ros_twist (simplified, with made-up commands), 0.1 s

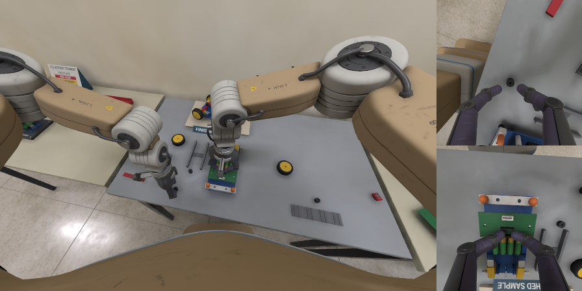R 342 -15 871, 1 1 -100, 19 98 1, 10, tips 0 -16 144, 0 11 144. L 287 163 841, 0 0 -100, 97 25 0, 26, tips 0 22 146, 0 -21 147. Base. Head 0 54. Camera 94 1 1374, 58 0 -81, 0 -100 0

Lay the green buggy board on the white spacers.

right_twist: {linear: {x: 0.001, y: 0.008, z: -0.019}, angular: {x: 0.00, y: 0.00, z: 0.00}}
right_gripper: {position: 0.000}
right_thumb: {thumb_x: 0.000, thumb_y: 0.000, thumb_z: 0.000}
right_index: {index_x: 0.000, index_y: 0.000, index_z: 0.000}
left_twist: {linear: {x: 0.000, y: 0.000, z: 0.000}, angular: {x: 0.00, y: 0.00, z: 0.00}}
left_gripper: {position: 0.025}
left_thumb: {thumb_x: 0.000, thumb_y: 0.000, thumb_z: 0.000}
left_index: {index_x: 0.000, index_y: 0.000, index_z: 0.000}
cmd_vel: {linear: {x: 0.000, y: 0.000}, angular: {z: 0.00}}
head: {pan: 0.00, tilt: 0.00}
